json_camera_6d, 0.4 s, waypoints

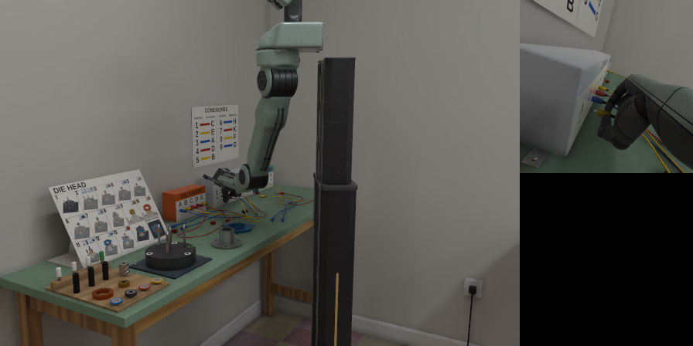R -152 132 2379, -12 78 62, 54 -47 70, 0, tips 22 42 128, 25 68 130, 8 54 76, -13 51 68. Base. Camera 586, 0 -98 -18
{"arm": {"position": [-0.152, 0.132, 2.379], "rotation": [-0.835, -0.419, 0.357, 0.537, -0.473, 0.699], "gripper": 0.000, "thumb": [0.022, 0.042, 0.128], "index": [0.025, 0.068, 0.130], "middle": [0.008, 0.054, 0.076], "ring": [-0.013, 0.051, 0.068]}, "base": [0.000, 0.000, 0.000]}

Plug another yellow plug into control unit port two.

{"arm": {"position": [-0.166, 0.129, 2.386], "rotation": [-0.835, -0.420, 0.356, 0.536, -0.472, 0.700], "gripper": 0.000, "thumb": [0.023, 0.050, 0.125], "index": [0.026, 0.060, 0.126], "middle": [0.008, 0.054, 0.076], "ring": [-0.013, 0.051, 0.068]}, "base": [0.000, 0.000, 0.000]}
